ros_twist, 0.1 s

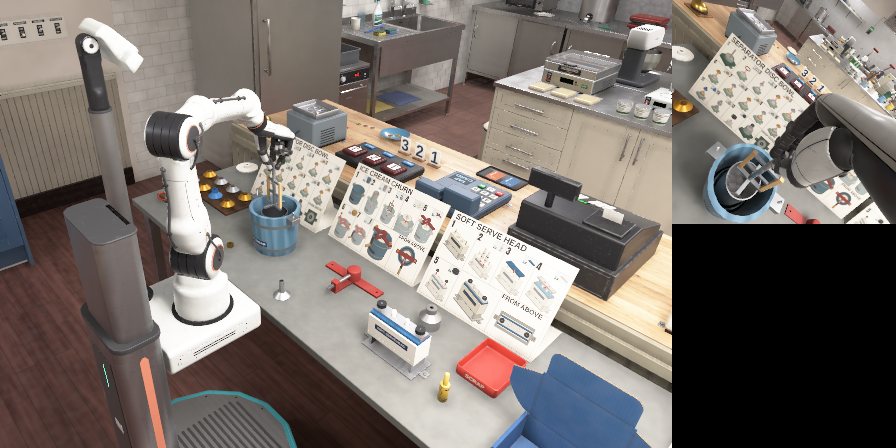R 505 248 332, 5 2 -100, 98 19 6, 0, tips 22 56 176, 33 71 178, 8 76 178, -14 61 79, -31 60 72. Base. Camera -501 -1081 1133, 60 60 -53, 73 -69 4

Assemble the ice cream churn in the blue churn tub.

twist: {linear: {x: -0.026, y: -0.025, z: -0.045}, angular: {x: 0.24, y: -0.30, z: 0.30}}
gripper: {position: 0.000}
thumb: {thumb_x: 0.000, thumb_y: 0.000, thumb_z: 0.000}
index: {index_x: 0.000, index_y: 0.000, index_z: 0.000}
middle: {middle_x: 0.000, middle_y: 0.000, middle_z: 0.000}
ring: {ring_x: 0.000, ring_y: 0.000, ring_z: 0.000}
little: {little_x: 0.000, little_y: 0.000, little_z: 0.000}
cmd_vel: {linear: {x: 0.000, y: 0.000}, angular: {z: 0.00}}
